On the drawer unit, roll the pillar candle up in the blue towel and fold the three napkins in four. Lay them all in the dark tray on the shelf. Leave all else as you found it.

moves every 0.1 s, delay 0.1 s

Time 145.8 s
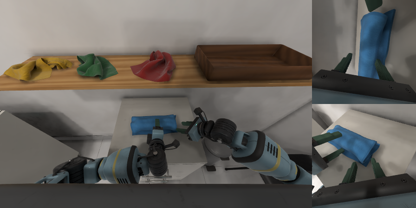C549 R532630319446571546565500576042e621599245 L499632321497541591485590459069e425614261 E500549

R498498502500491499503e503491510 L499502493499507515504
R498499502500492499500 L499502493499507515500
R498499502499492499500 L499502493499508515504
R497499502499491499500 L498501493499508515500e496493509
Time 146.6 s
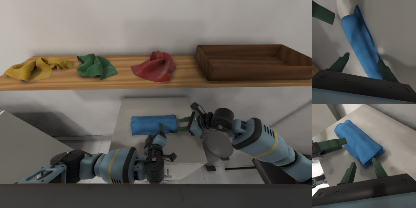C549 R530628321439573529543499590048e621594253 L498633315498544590439571464084e422609266 E500549

R497499502500492499503 L499501493499508515500
R493500502500492499500 L500502495499507515500
R489500503499492499500 L501503497499506514504
R488501504499493498500 L501503499499505513500
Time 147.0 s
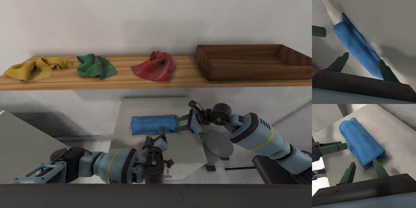C549 R529628322437575521531500595051e619593257 L498634312499545589421554471088e422607269 E500549

R487501503500493497504 L501503499498505513500
R487501503500493497500 L501503499499506513500
R488501503500493498500 L501503499499506513504
R487501503500493498500 L501503498499506514500
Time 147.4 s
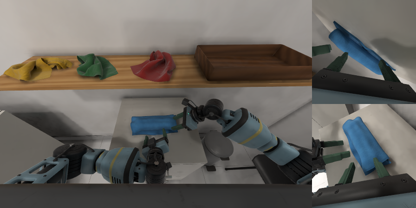C549 R523628323438577514521499598055e613593264 L498635311497547588410537477092e424605272 E500549

R488501504500494498504 L502502498499505514500
R488501504499494498500 L501502499499505513500
R487502503499493497500 L501503499498506513503
R487501503500493497500 L501503499498506514500e506492508
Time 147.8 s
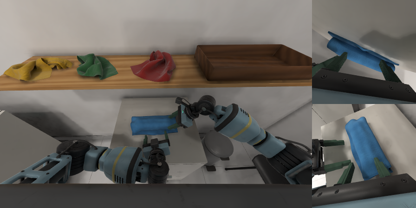C549 R518629325439579507511500599059e607594269 L499636311495547588403517485096e426603274 E500549

R486501503500493498503 L501503499499505513500
R480501503500493498500 L501502499499503507500
R473502502500494497500 L500501499500501502500
R469502502500494496500 L499499500500500500500
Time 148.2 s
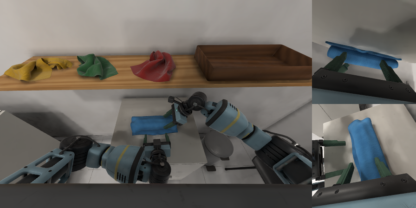C549 R511630326441581500500500600062e600593275 L499638310493548587400500492099e428601277 E500549

R471502502500494496500
R482504502501496495500
R494507501501499495500
R500509500500500494500
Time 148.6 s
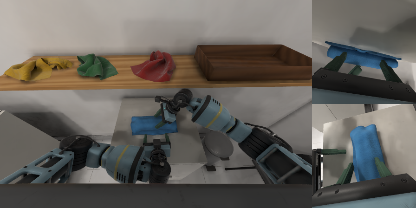C549 R500631327447585496492500600062e589592281 L499638310493548587400500492099e428601277 E500549

R500508500500500495500
R499505500501500497500
hold
hold
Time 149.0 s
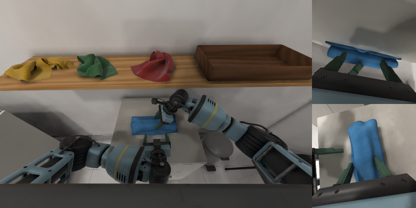C549 R499634327453588497492499600062e586592283 L499638310493548587400500492099e428601277 E500549

R501500500
hold
hold
R500504500
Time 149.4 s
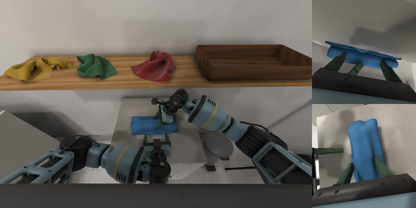C549 R499634327453588497492499600062e587592283 L499638310493548587400500492099e428601277 E500549

R500507500
R500509500
R500507500
R500505500
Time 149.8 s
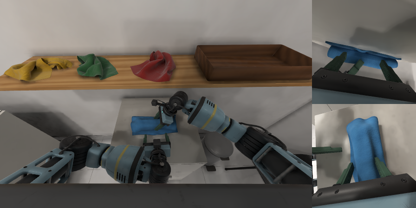C549 R500637327453588497492499600062e586592282 L499638310493548587400500492099e428601277 E500549

hold
hold
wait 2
R500500500499500500495 L501506517
L500511531
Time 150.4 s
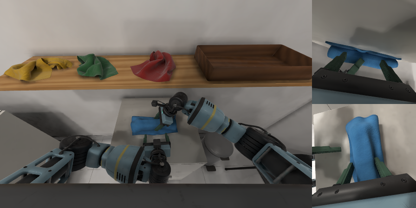C549 R500638327453588497492499600062e586593282 L499638310493548587400500492099e428601277 E500549

R500500501500500500495 L499510524
L500506508
R500500499500500500495 L501504500
L500504500
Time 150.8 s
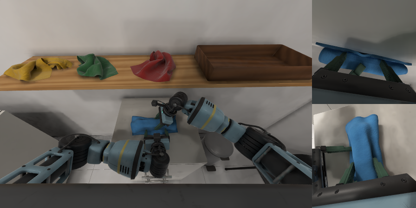C549 R500638327453588496492500600048e586593282 L499642319493548587400500492099e428600277 E500549

R500500500500500500495 L500505500
R500500500 L500505500
R500500499500500500495
hold
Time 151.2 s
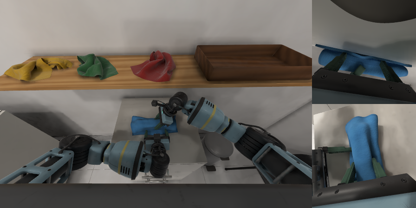C549 R500638327453588497492500600046e586593282 L499642319493548588400500492099e428601277 E500549

R500500500
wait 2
R500498500
R500496500
R500494500 L500503500
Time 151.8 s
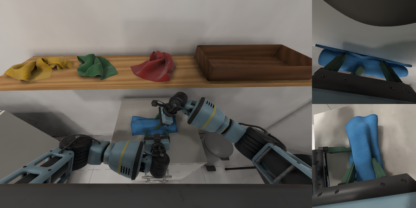C549 R500638327453588497492499600045e586593282 L499642319493547588400500492099e428601277 E500549

R500493500 L500503499
L500503496
L500503492
L500503489
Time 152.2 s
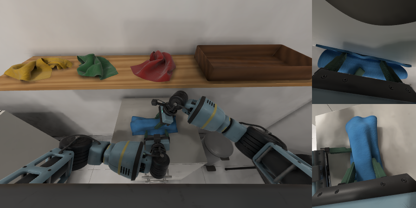C549 R499636327453588496492500600045e586592282 L499642318493547588400500492099e428601277 E500549

L501503488
L501503489
L501503489
L500503489
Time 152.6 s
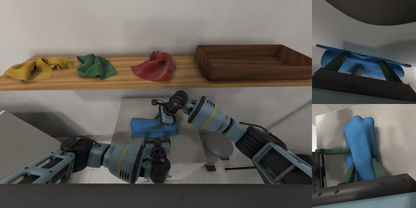C549 R499636327453588496492500600045e586592282 L500642314493547588400500492099e429602276 E500549

L501503488
L501503488
L501503488
L500503489
